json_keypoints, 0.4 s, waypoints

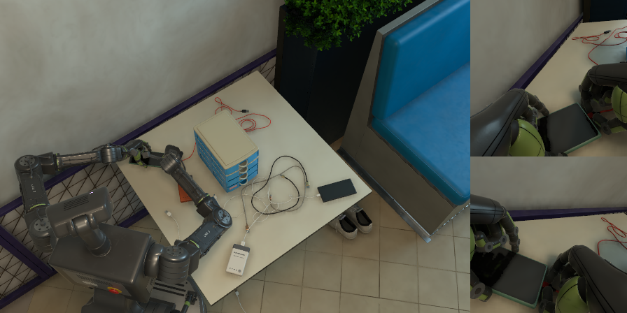R 559 27 -1, -1 32 -95, 100 4 0, 1, tips 17 34 107, 19 56 109, 7 45 63, -10 43 56, -22 42 51. L 552 108 14, 5 -41 -91, -100 -7 -2, 46, tips 18 -4 124, 14 -84 125, 6 -45 63, -10 -43 56, -22 -42 51. Base. Camera -366 -558 1812, 48 14 -86, 24 -97 -2
{"right": {"points": [560.2, -10.8, 113.2, 548.6, 26.6, -0.7, 569.4, 27.5, -0.6], "thumb": [17.1, 34.4, 106.7], "index": [18.9, 55.6, 108.9], "middle": [6.8, 45.0, 62.9], "ring": [-9.9, 43.0, 55.9], "little": [-22.2, 42.1, 51.1]}, "left": {"points": [546.2, 157.3, 123.2, 518.9, 105.7, 13.3, 584.5, 110.2, 14.6], "thumb": [17.8, -3.9, 124.1], "index": [14.1, -83.9, 125.2], "middle": [6.3, -45.4, 62.6], "ring": [-9.9, -42.6, 55.8], "little": [-21.9, -41.5, 50.7]}, "base": [0.0, 0.0, 0.000]}

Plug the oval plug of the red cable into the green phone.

{"right": {"points": [560.8, -12.8, 112.0, 549.7, 24.4, -1.9, 569.7, 25.2, -1.9], "thumb": [22.9, 54.8, 94.4], "index": [22.5, 37.0, 95.9], "middle": [6.8, 45.2, 63.4], "ring": [-10.0, 43.3, 56.2], "little": [-21.8, 42.0, 51.4]}, "left": {"points": [543.8, 157.2, 116.0, 524.2, 106.5, 6.0, 574.9, 109.8, 7.2], "thumb": [17.6, -42.9, 118.0], "index": [18.8, -46.4, 116.7], "middle": [6.3, -44.7, 63.2], "ring": [-10.0, -42.8, 55.6], "little": [-21.5, -41.5, 50.6]}, "base": [-0.1, -0.1, 0.000]}
